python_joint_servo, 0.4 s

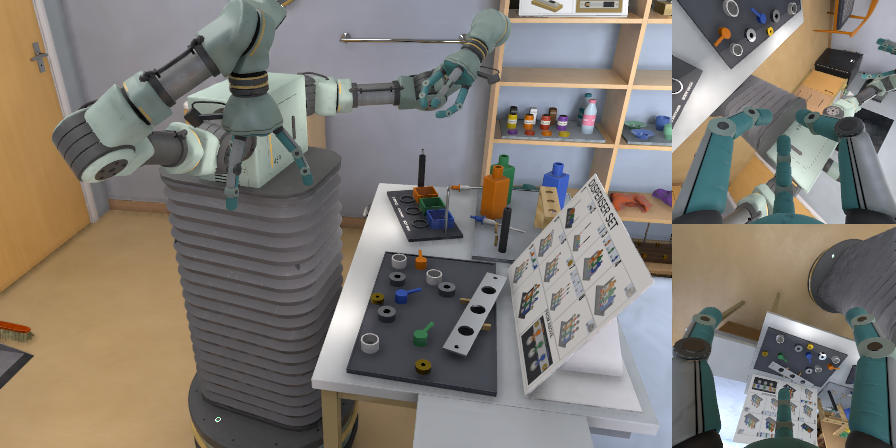R joints 169 73 -127 113 -129 165 57, 278 -418 1175, 0 0 -100, 0 100 0, 142, tips 0 -82 147, 71 41 147, -71 41 147. L joints 85 30 -41 81 -110 144 -63, 446 117 1173, -39 -65 -65, 32 -76 57, 32, tips 0 24 147, 21 -12 147, -21 -12 147. Torso joints 315. Base. Camera 726 -1137 1537, -35 81 -47, 92 38 -2
right.servo_j([2.953, 1.268, -2.213, 1.969, -2.258, 2.881, 0.991])
right.gripper.move(0.142)
right.move_thumb(0.000, -0.082, 0.147)
right.move_index(0.071, 0.041, 0.147)
right.move_middle(-0.071, 0.041, 0.147)
left.servo_j([1.492, 0.532, -0.707, 1.413, -1.913, 2.516, -1.104])
left.gripper.move(0.032)
left.move_thumb(0.000, 0.024, 0.147)
left.move_index(0.021, -0.012, 0.147)
left.move_middle(-0.021, -0.012, 0.147)
torso.move(0.315)
base.move(0.000, 0.000, 0.000)

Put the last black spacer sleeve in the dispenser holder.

left.servo_j([1.648, 0.470, -1.131, 1.200, -2.137, 2.440, -1.418])
left.gripper.move(0.031)
left.move_thumb(0.000, 0.023, 0.147)
left.move_index(0.021, -0.012, 0.146)
